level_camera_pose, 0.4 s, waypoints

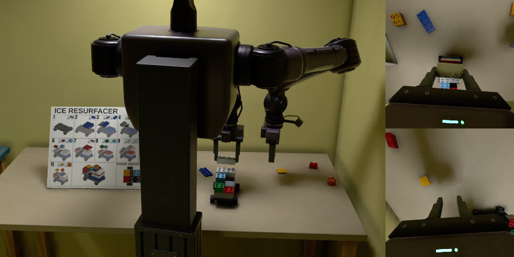R 293 751 1644, 0 100 0, -21 0 -98, 35. L 121 724 1575, 0 100 0, 98 0 -18, 63. Base. Camera 852, 0 36 93, 100 0 0
R573688661500600500479500402035 L530681644500600500598500482063 B500500500

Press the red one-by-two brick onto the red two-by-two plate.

R593693673500600500475500403035 L531682643499600500599501485050
